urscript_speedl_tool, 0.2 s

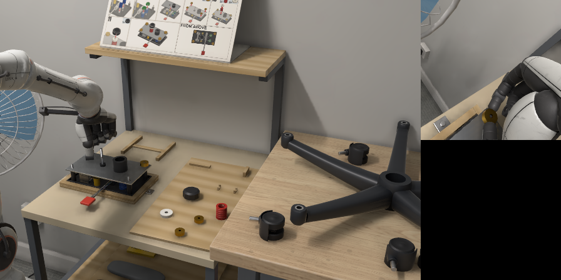R -361 730 1393, -1 100 3, -6 -3 100, 8, tips 22 44 154, 27 84 156, 9 63 106, -14 58 95, -30 56 85. Base. Camera 785, 0 44 90, 100 -1 0

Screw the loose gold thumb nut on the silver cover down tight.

speedl(in_tool([0.000, 0.000, 0.000, 0.00, 0.00, 0.00]), a=5)
rq_move(236)
set_thumb([-0.004, -0.037, 0.009])
set_index([-0.002, 0.033, 0.010])
set_middle([0.000, 0.000, 0.000])
set_ring([0.000, 0.000, 0.000])
set_little([0.000, 0.000, 0.000])
set_base([0.000, 0.000, 0.00])
